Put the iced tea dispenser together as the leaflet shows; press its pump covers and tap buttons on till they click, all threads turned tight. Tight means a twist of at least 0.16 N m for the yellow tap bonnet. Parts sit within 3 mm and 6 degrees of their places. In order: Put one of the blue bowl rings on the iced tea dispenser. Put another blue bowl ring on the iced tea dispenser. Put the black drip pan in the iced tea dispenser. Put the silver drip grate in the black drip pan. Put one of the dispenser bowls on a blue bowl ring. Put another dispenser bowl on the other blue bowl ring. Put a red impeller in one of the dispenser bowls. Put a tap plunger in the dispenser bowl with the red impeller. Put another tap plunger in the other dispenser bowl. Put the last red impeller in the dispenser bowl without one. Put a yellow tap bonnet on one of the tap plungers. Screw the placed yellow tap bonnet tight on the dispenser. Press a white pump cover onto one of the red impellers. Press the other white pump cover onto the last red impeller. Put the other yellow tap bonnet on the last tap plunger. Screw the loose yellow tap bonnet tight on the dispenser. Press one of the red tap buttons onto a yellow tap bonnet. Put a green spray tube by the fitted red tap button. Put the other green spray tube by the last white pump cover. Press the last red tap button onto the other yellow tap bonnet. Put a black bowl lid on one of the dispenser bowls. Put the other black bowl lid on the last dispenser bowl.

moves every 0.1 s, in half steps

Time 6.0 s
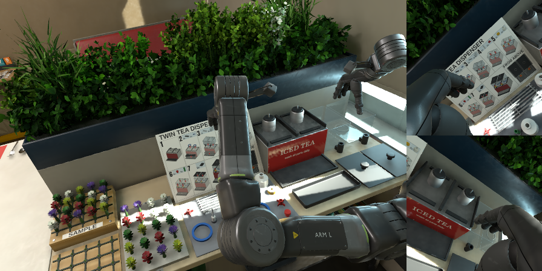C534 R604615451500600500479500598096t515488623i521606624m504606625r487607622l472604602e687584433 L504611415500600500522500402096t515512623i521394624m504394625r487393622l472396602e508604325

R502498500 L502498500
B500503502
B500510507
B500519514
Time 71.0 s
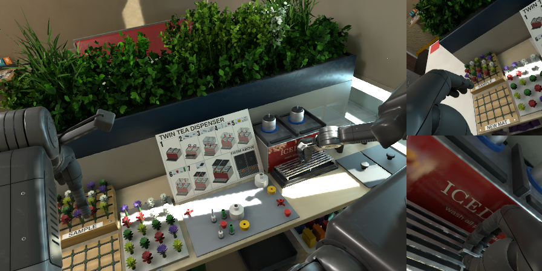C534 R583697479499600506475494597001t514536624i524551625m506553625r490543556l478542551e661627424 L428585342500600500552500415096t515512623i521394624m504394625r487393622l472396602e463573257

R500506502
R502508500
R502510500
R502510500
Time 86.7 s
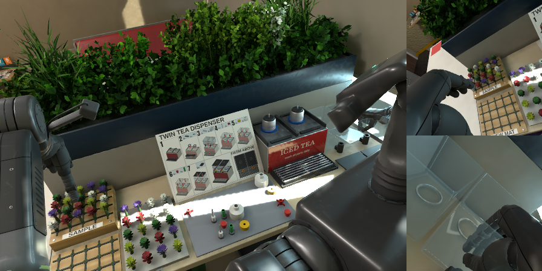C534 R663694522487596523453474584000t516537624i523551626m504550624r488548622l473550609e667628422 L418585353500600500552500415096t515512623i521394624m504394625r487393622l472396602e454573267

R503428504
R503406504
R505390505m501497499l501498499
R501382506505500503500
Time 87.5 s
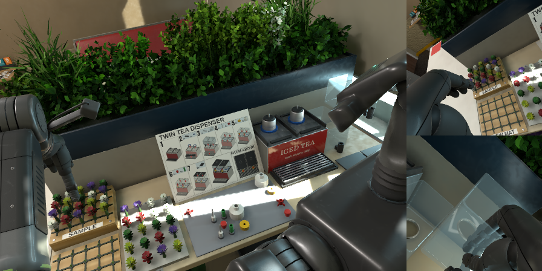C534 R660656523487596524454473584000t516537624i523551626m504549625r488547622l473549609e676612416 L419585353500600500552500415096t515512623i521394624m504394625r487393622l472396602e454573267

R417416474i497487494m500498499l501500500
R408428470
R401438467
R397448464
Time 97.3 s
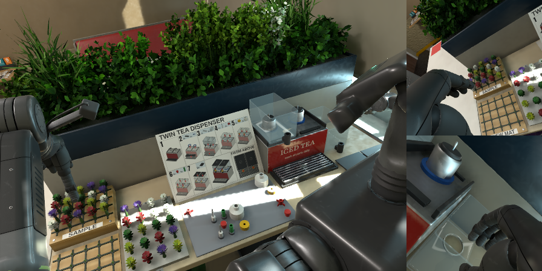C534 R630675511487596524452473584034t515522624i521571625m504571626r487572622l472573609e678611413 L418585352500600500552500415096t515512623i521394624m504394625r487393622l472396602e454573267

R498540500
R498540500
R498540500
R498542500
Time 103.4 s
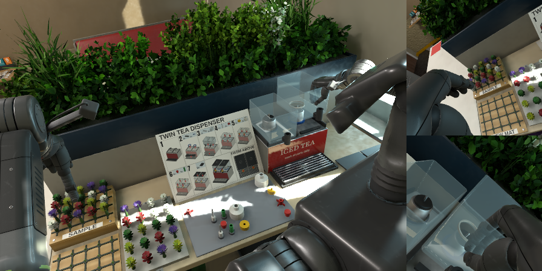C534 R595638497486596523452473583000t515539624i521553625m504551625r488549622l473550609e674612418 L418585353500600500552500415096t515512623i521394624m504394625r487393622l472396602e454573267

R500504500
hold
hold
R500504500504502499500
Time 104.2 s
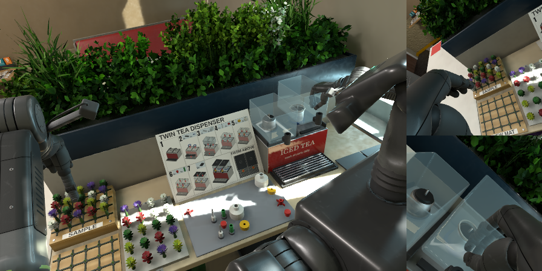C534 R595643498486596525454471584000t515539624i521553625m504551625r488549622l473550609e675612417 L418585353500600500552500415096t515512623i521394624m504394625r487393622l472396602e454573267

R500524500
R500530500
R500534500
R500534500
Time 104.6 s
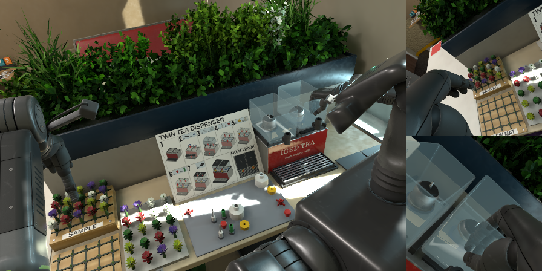C534 R595649498486596525454471584000t515539624i521553625m504551625r488549622l473550609e675613417 L418585353500600500552500415096t515512623i521394624m504394625r487393622l472396602e454573267

R500528500
R500522498
R498516498
R500510500
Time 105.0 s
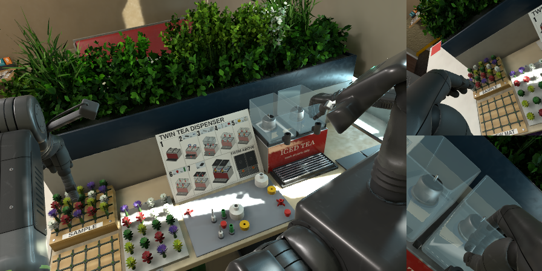C534 R595655497486596525454471584000t515539624i521553625m504551625r488549622l473550609e675614417 L418585353500600500552500415096t515512623i521394624m504394625r487393622l472396602e454573267

R500502500t501520492i500491496m500498499r501496497l500499499
R500498500502502500500
hold
hold
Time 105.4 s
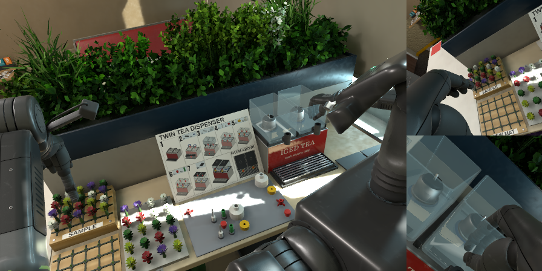C534 R595655498486596525454471584000t515539624i521553625m504551625r488549621l473550609e675614417 L418585352500600500552500415096t515512623i521394624m504394625r487393622l472396602e454573267

Rr500497498l501500500
hold
R500498500500500500500t500515495i499493498r500498499
Rt500505498i500498499m500499499r500499500l500499500
Rt500499500i500500499m500501500r501500500l499500500
Rt500499500i500501500r500501500l499501500
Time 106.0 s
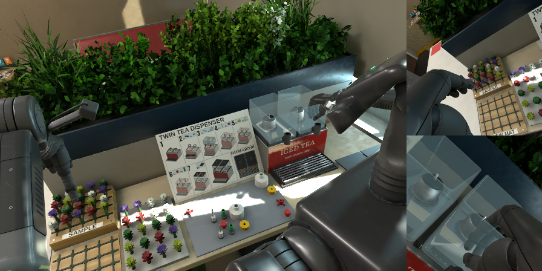C534 R595655498486596525454472584001t515537624i522554625m504552625r488550621l473550609e675614417 L418585352500600500552500415096t515512623i521394624m504394625r487393622l472396602e454573267

Rt500498500i500502500m500502500r500502500l500503500
Rt500498500i500502500m500503500r500503500l500503500
Rt500495500i500506500m500508500r500508500l499507500
Rt500491500i500510500m500512500r500514500l499511500
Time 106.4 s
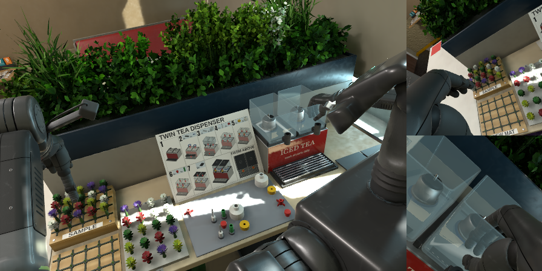C534 R595655497486596525454471584006t515535624i522557625m504555625r488553621l472554609e675614417 L418585352500600500552500415096t515512623i521394624m504394625r487393622l472396602e454573267

Rt500494500i500508500
Rl500508500
Rt500499500l501506500
hold
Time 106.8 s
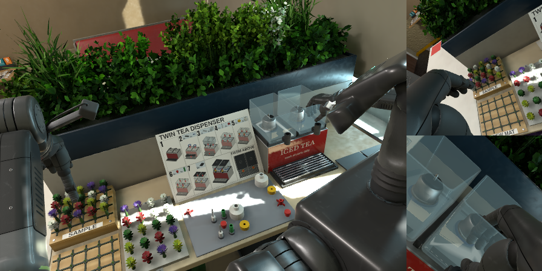C534 R595655497486596525454471584021t515529624i522565625m504565625r488565621l472566609e675614417 L418585352500600500552500415096t515512623i521394624m504394625r487393622l472396602e454573267

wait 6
R500500502
hold
hold
hold
R500486500
R500468500
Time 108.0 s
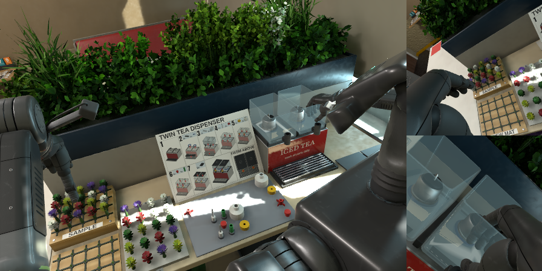C534 R595655498486596525454471584021t515528624i522565625m504565625r488565621l473568609e675614417 L418585352500600500552500415096t515512623i521394624m504394625r487393622l472396602e454573267

R498452498e500486502
R497444495
R493440485
R487442474
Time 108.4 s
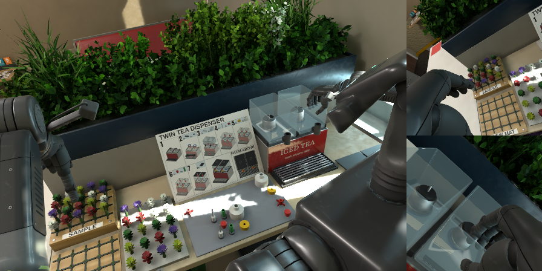C534 R595644496486596526454471584021t515528624i522565625m504565625r488565621l473568609e675611417 L418585352500600500552500415096t515512623i521394624m504394625r487393622l472396602e454573267

R483444467
R482450463
R485462468
R487472478
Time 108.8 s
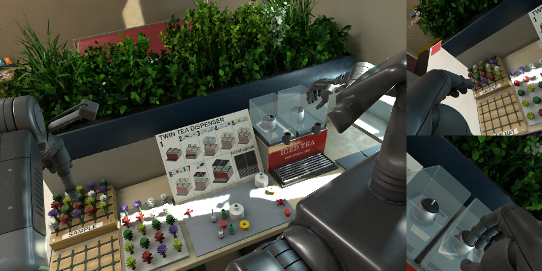C534 R591634489486596526454471584021t515528624i522565625m504565625r488565621l473568609e675610416 L418585352500600500552500415096t515512623i521394624m504394625r487393622l472396602e454573267

R494486491
hold
hold
hold
Rt499499501i499502501m500499500
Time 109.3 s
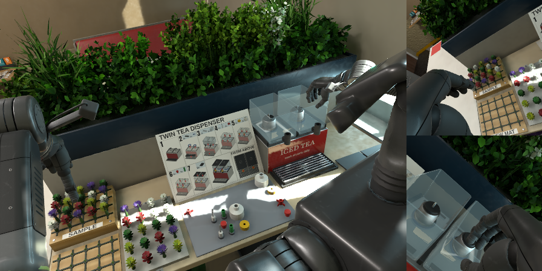C534 R591633488486596525454471584021t515528624i522565625m504565625r488565621l473568609e675610417 L418585352500600500552500415096t515512623i521394624m504394625r487393622l472396602e454573267

Rt499490502i498512503m501492494r500496498l500499500
Rt500476502i497526502m501479476r501482485l503487495
Rt500466499i495534498m502479459r502476467l506474480
Rt501469497i496528496m501488462r502480452l506473462
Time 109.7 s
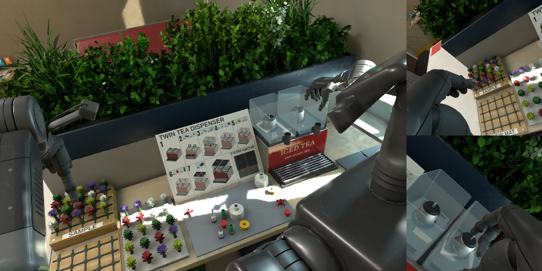C534 R591633488486596525454471584045t515507627i518590628m505545601r489547605l477554602e675610417 L418585352500600500552500415096t515512623i521394624m504394625r487393622l472396602e454573267

Ri498516496m501499478l502485458
Ri498505498m501499491r500500480l501497475
Ri499501499m500500495l500502488
Rm500500495r500501496
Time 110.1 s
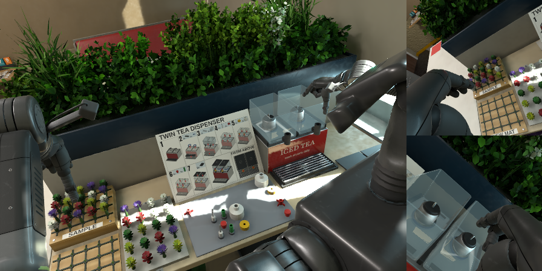C534 R591633488486596525454471584069t515488623i515602625m506542577r490540568l479539563e675610417 L418585352500600500552500415096t515512623i521394624m504394625r487393622l472396602e454573267

Rm500501497r500500498
Rr500500499
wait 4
R494494491t500507501i500498500
R488490480498504498500t500513501i500493500
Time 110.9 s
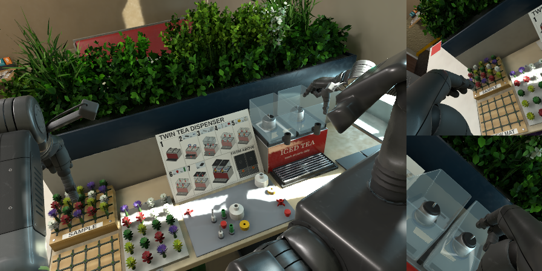C534 R591633488486596525454471584069t515488623i515601625m506543574r490540566l478539560e675610417 L418585352500600500552500415096t515512623i521394624m504394625r487393622l472396602e454573267

R476496462496508499500t500515501i500490500
R463508446494512499500t500513500
R454528432494514499500t500513500i500492499
R446542425493516497500t500513500i500489500
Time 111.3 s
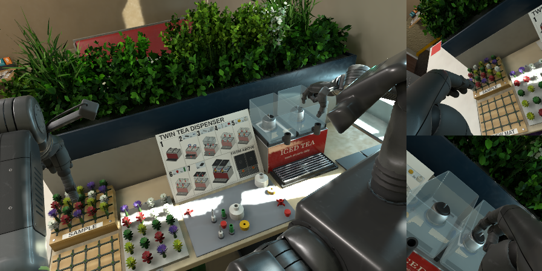C534 R584634477488597523460474588044t516507624i515589625m506543574r490540566l478539560e672612420 L418585352500600500552500415096t515512623i521394624m504394625r487393622l472396602e454573267

R444556424491518498500t500513500i500488500
R442562426491520498500t500511500i500488500
R443568430491520498500t500509500i500488500e430548549
R446572433491520498500t500500499i500496500r500500499l501500499
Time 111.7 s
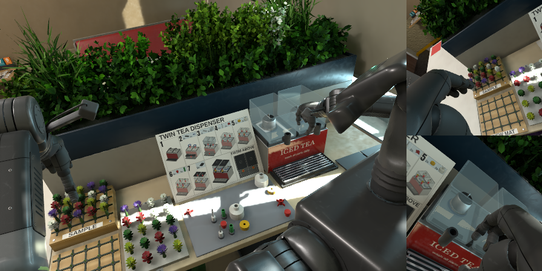C534 R574644464492598520471479593024t516520624i515576625m506543574r490540566l478539560e661621429 L418585352500600500552500415096t515512623i521394624m504394625r487393622l472396602e454573267

R448574437489520498500t500508498i501490498m500500498r500501498l501500498
R448578437489518498500t500501500i500498500m500501500r500501500l501500500
R449582439491518498500t500502500i500495499m500501500l500499500
R452582442491518498500t501509499i501489498m500500498r500500498l500500498
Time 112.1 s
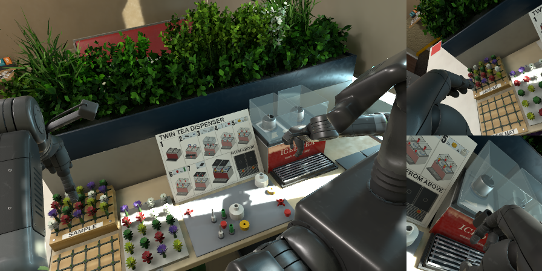C534 R562662449496599514485486598017t515524624i516568625m506544574r490541566l479539559e644634435 L418585352500600500552500415096t515512623i521394624m504394625r487393622l472396602e454573267

R454586446491520498500t500499500i499500500m500500501r500499500l500500501
R457590450491520498500t500506499i500495499m500499499r500500499l500500499e423566493
R462594453491518498500t499495501i499507501m500500502r500500502l500500501e432562485
R465594458491518498500i499505501e443558479
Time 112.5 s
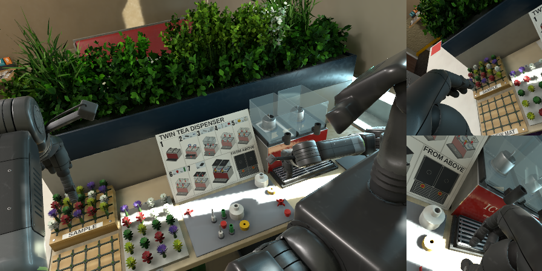C534 R553680439499600508498492600010t516528623i516563624m506543573r490540565l479539559e629647434 L418585352500600500552500415096t515512623i521394624m504394625r487393622l472396602e454573267

R473590467492518500500r500500501e456554474
R481582477494514499500e472544475
R492564489496508499500i500501500e488530480
R497544496498504500500e497516486
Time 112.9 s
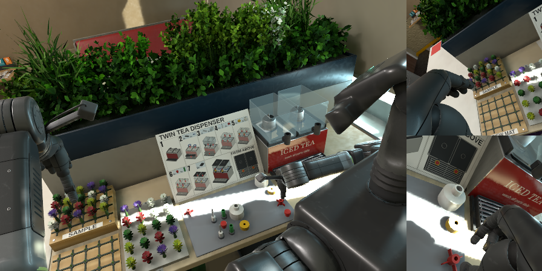C534 R549696433501600504507496600017t515524624i515569625m506544575r490540566l478539559e622656430 L418585352500600500552500415096t515512623i521394624m504394625r487393622l472396602e454573267

R502522502
R502508502
hold
hold
hold
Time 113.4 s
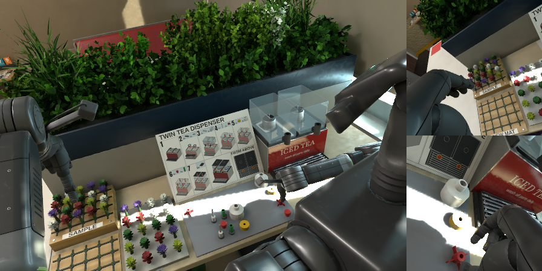C534 R549699433500600504508496600017t515524624i515569625m506544575r490540566l478539559e622657429 L418585352500600500552500415096t515512623i521394624m504394625r487393622l472396602e454573267

hold
hold
R502498502
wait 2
R502514502
R504530501
R504538499
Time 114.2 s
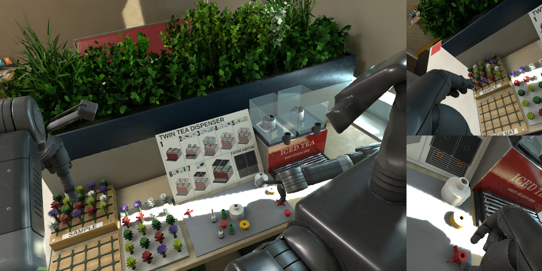C534 R549702434500600504508496600017t515524624i515569625m506544575r490540566l478539559e623658428 L418585352500600500552500415096t515512623i521394624m504394625r487393622l472396602e454573267

R502534500
R500520500
hold
R502500502
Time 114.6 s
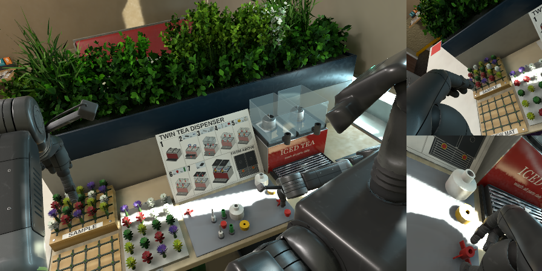C534 R549707433500600504508496600017t515524624i515569625m506544575r490540566l478539559e624659427 L418585352500600500552500415096t515512623i521394624m504394625r487393622l472396602e454573267

Rt500502500i500498500
Rt500505500i500496500
Ri500496500
Rt500504500i500495500
Rt500504500i500495500
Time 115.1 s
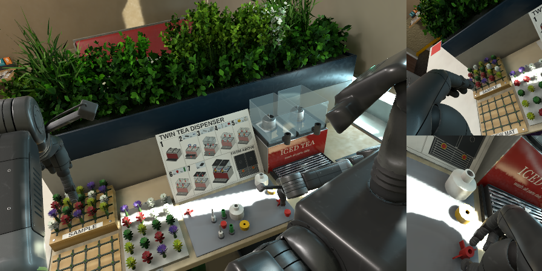C534 R549707433500600504508496600009t515529624i515564625m506544574r490540566l478539559e624659427 L418585352500600500552500415096t515512623i521394624m504394625r487393622l472396602e454573267

Ri500495500
Rt500503500i500495500
Rt500504500i501495500
Ri501495500
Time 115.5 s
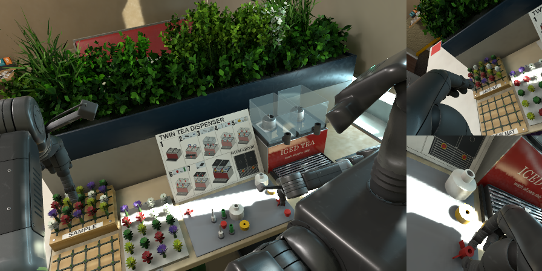C534 R549707433500600504508496600004t515532624i516559626m506544574r490540566l478539559e624659427 L418585352500600500552500415096t515512623i521394624m504394625r487393622l472396602e454573267

Rt500502499i500497499
Rt501506498i501493497m500500498r500500498l501500499
Rt501507498i501493497m500500497r500500497l501500497
Rt501509498i501492498
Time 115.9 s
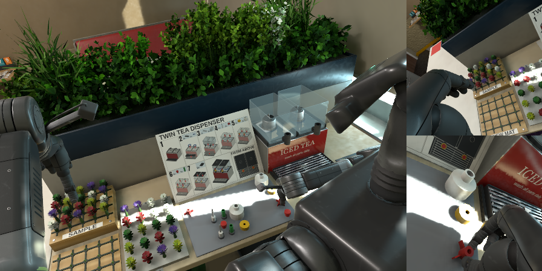C534 R549707433500600504508496600003t515532624i516558625m506544572r490540564l479539557e624659427 L418585352500600500552500415096t515512623i521394624m504394625r487393622l472396602e454573267

Rm500500497r500500497l501500497
Ri501492498m500500497r500500497l501500498
Rt501509498i502491497m500500497l500500498
Rt501510497m500500497r500500497l500500498
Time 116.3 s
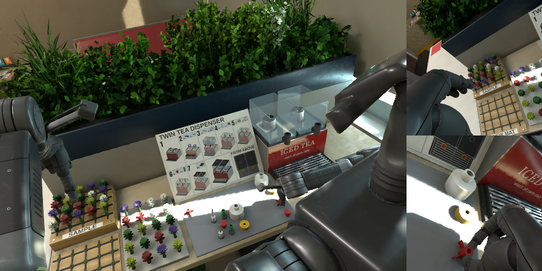C534 R549707433500600504508496600002t515533624i516558626m506544569r490540561l479539555e624659427 L418585352500600500552500415096t515512623i521394624m504394625r487393622l472396602e454573267

Ri502490497m500500497l500500498
Rm500500497r500501497l500501498
Rm500500497l500501498
R500490502t501510497i501489496m500500497r500501498
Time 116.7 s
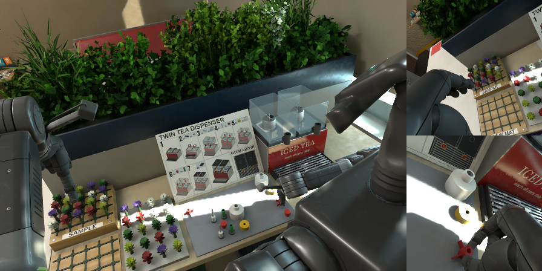C534 R549707433500600504508496600002t515534624i517558626m506544566r490541558l479540552e624659427 L418585352500600500552500415096t515512623i521394624m504394625r487393622l472396602e454573267

R500472502t501511497m500500497r500501498l500501499
R503448505498504500500m500501498
R506424509498506500500r499501499l500501499e488474523
R506412517500508500500t501512496i502489496r499502499e481438549
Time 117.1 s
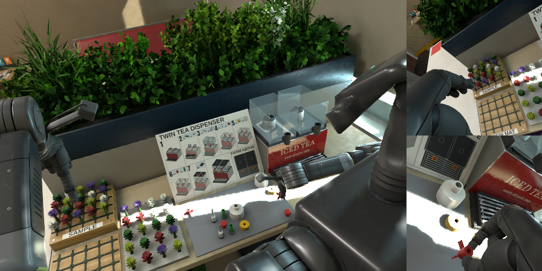C534 R550695434500600503511497599002t515533624i516557625m507545563r490542556l478541551e623657429 L418585352500600500552500415096t515512623i521394624m504394625r487393622l472396602e454573267

R506410521500508500500e477396568
R509412525500508498500t501515495i502487495e481376569
R510406529500508498500e489376555
R511400533500510500500e494382540
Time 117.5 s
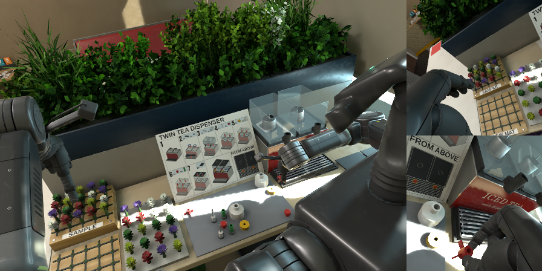C534 R551677440501600504516496599002t515534624i516557625m507545563r490543556l478541551e620635441 L418585352500600500552500415096t515512623i521394624m504394625r487393622l472396602e454573267

R510394539500510500500e502382530
R511396545498510500500e510380520
R510396551498510500500e510380510
R510398557500510498500e515382503
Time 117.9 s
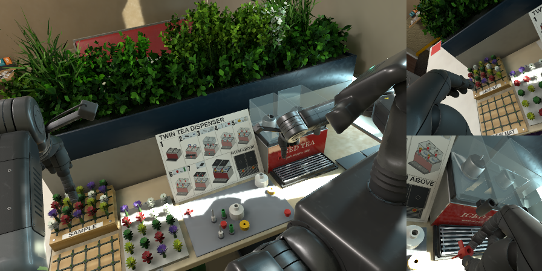C534 R553657449501600503524497597002t515534624i516557625m507545563r490543556l478541551e622611446 L418585352500600500552500415096t515512623i521394624m504394625r487393622l472396602e454573267

R508404562500510498500e517390494
R510408567500510500500e518392486
R509416576500510500500e517404482
R509424584500510500500e509424482
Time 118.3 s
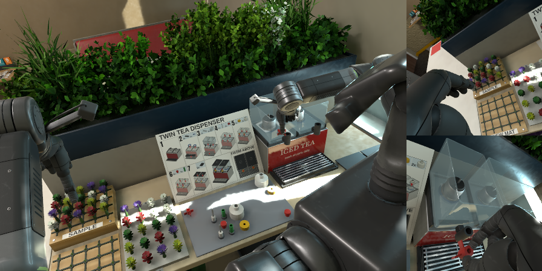C534 R554639462502600503530497595002t515534624i516557625m507545563r490543556l478541551e625590444 L418585352500600500552500415096t515512623i521394624m504394625r487393622l472396602e454573267

R505434593500510500500e502450487
R504448601500510500500
R501468608502510500500
R502486610502510502500
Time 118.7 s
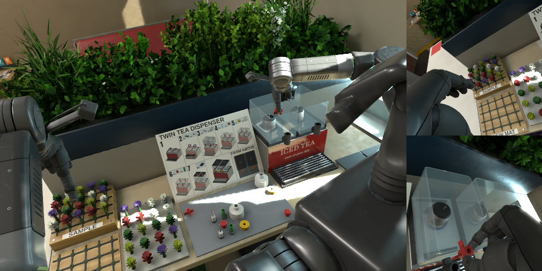C534 R555630483502600502537497593002t515534624i516557625m507545563r490543556l478541551e623584442 L418585352500600500552500415096t515512623i521394624m504394625r487393622l472396602e454573267

R498508611502510502500
R498526609502510500500e457520509
R494544601502510500500e449530510
R494556593502510500500t502514496e443540512
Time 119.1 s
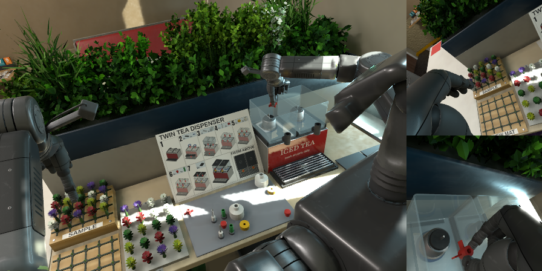C534 R554635504502600502543497590002t515534624i516557625m507545563r490543556l478541551e615588444 L418585352500600500552500415096t515512623i521394624m504394625r487393622l472396602e454573267

R493564577502508500500
R495564556502506500500
R498554531502504502500
R500542512
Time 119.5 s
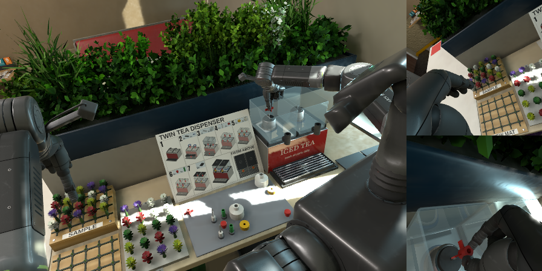C534 R553647514502600503547497588002t515534624i516557625m507545563r490543556l478541551e607595446 L418585353500600500552500415096t515512623i521394624m504394625r487393622l472396602e454573267

R502524502
hold
hold
hold
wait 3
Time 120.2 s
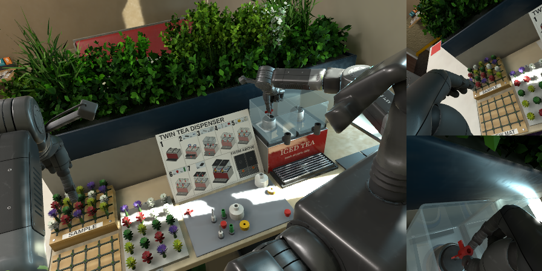C534 R553649514502600503547497588002t515534624i516557625m507545563r490543556l478541551e606597446 L418585353500600500552500415096t515512623i521394624m504394625r487393622l472396602e454573267

R504498497
hold
hold
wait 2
R504500497500496500500
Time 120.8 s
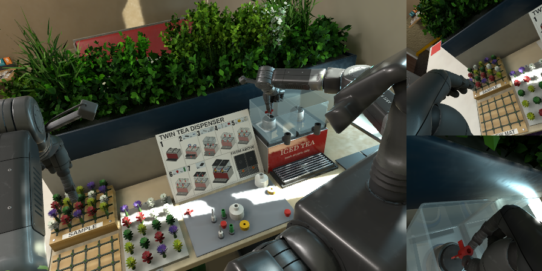C534 R553649514502600503547497588002t515534624i516557625m507545563r490543556l478541551e607597446 L418585353500600500552500415096t515512623i521394624m504394625r487393622l472396602e454573267

R503502495
R504506497
R502506500500498500500
R502506500
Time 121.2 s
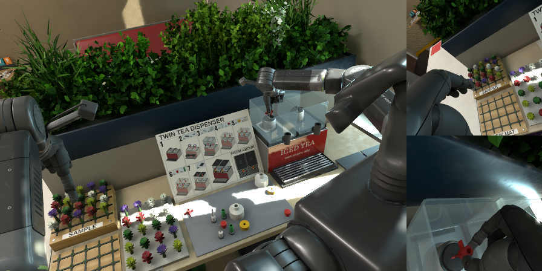C534 R553650513502600503545496589002t515534624i516557625m507545563r490543556l478541551e608598446 L418585353500600500552500415096t515512623i521394624m504394625r487393622l472396602e454573267

R502506500
R504508499
R504508499
R504508499
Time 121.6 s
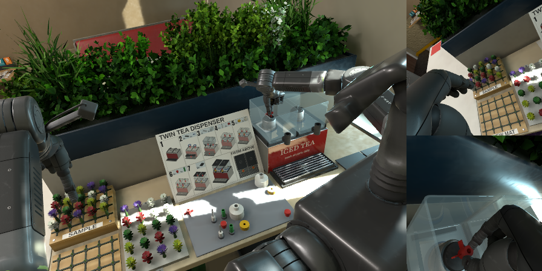C534 R553652513502600503545496589002t515534624i516557625m507545563r490543556l478541551e608598446 L418585353500600500552500415096t515512623i521394624m504394625r487393622l472396602e454573267

R502508500
R502508500
R502508500
R502508500
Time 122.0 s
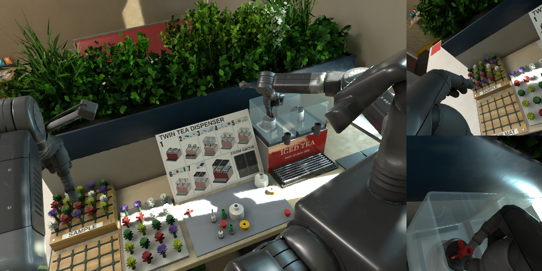C534 R553654513502600503545496589002t516534624i516557625m507545563r490543556l478541551e608599446 L418585353500600500552500415096t515512623i521394624m504394625r487393622l472396602e454573267

R504508499
hold
R504500499
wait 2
Rt501508498i501493498
Rt500501500i500499500
Rt500499500i500501500
Rt500499500i500501500
Rt500498500i500502500
